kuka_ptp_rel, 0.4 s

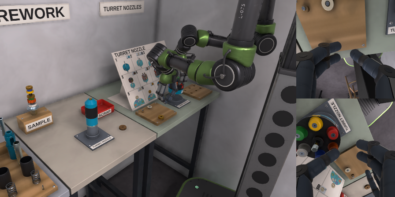R joints -32 -16 115 -29 -87 -111, 344 -94 144, -11 10 -99, -78 61 15, 28, tips 0 -19 142, 12 26 147, -12 26 147. L joints -22 -8 98 40 -94 85, 347 36 93, 0 0 -100, -48 -88 0, 15, tips 0 16 145, 12 -16 146, -12 -16 147. Torso joints 787. Base. Camera -11 961 602, 39 -80 -46, -88 -47 6

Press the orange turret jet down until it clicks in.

R: PTP_REL {A1 -0.56, A2 0.30, A3 3.39, A4 -0.05, A5 -3.50, A6 -1.21}
R: GRIP(53.6)
R: SET_thumb({thumb_x 0.0, thumb_y -5.6, thumb_z 0.7})
L: PTP_REL {A1 -0.03, A2 -0.04, A3 0.05, A4 -0.01, A5 0.02, A6 0.01}
L: GRIP(15.3)
